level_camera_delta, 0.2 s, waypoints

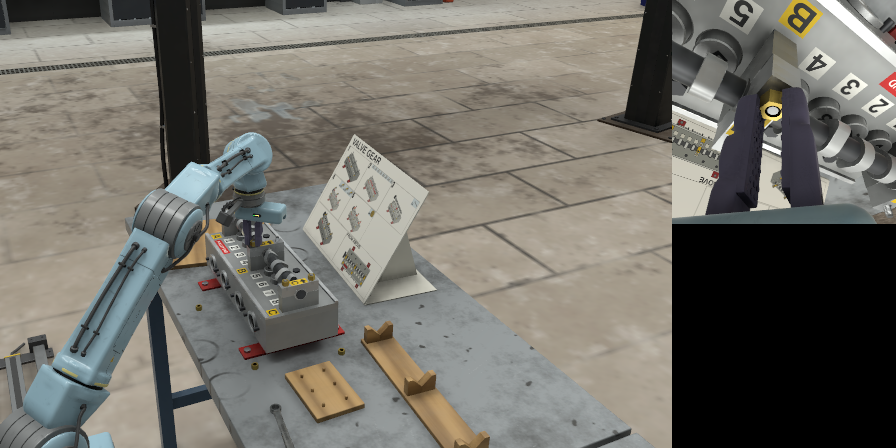R -175 740 1451, 0 100 -1, -96 0 27, 12. Base. Camera 922, 1 43 90, 100 -1 0

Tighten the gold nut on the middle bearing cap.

R504500504499596499488 B500501500
